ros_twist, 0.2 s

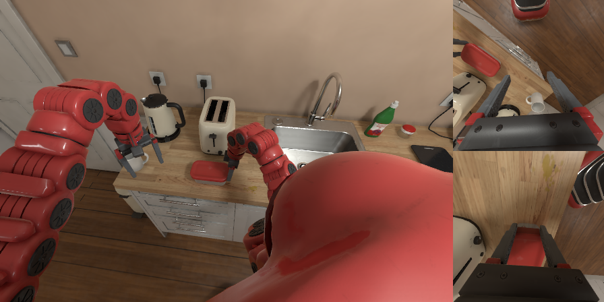R 521 -356 60, 10 11 -99, -71 71 0, 49. L 590 -70 275, 0 0 -100, 0 100 0, 80. Camera 146 -49 773, 52 -40 -76, -61 -79 0

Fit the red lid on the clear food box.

right_twist: {linear: {x: 0.000, y: 0.000, z: 0.000}, angular: {x: 0.00, y: 0.00, z: 0.00}}
right_gripper: {position: 0.060}
left_twist: {linear: {x: 0.000, y: 0.000, z: 0.000}, angular: {x: 0.00, y: 0.00, z: 0.00}}
left_gripper: {position: 0.080}
